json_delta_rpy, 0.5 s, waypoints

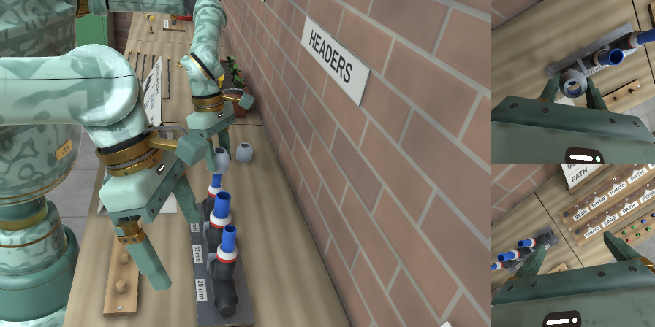R 519 -327 305, 43 -1 -90, 0 -100 1, 110. L 484 63 186, 28 -10 -95, -34 -94 0, 46. Base. Camera 630 -683 672, -10 84 -54, 97 19 12

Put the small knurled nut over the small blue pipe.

{"right": {"position": {"x": -0.4, "y": 0.4, "z": 0.3}}, "left": {"position": {"x": 0.4, "y": -0.1, "z": -63.5}, "rotation": {"roll": -0.1, "pitch": -0.3, "yaw": 0.0}, "grip": 0.32}, "base": {"forward": -0.1, "left": -0.2, "turn_left": 0.0}}
